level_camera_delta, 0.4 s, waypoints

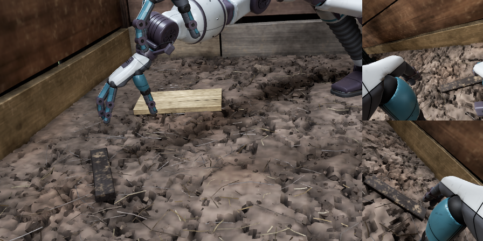R -190 450 1125, -2 100 -4, -96 -3 -29, 118, tips 21 -11 153, 30 127 154, 6 128 154. L -48 212 984, 0 100 0, 86 0 50, 119, tips 21 14 152, 30 -130 154, 6 -130 154. Camera 584, -4 40 92, 100 9 0

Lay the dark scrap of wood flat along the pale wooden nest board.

R428555418499503502499t500500500i500500500m500500500 L500500500
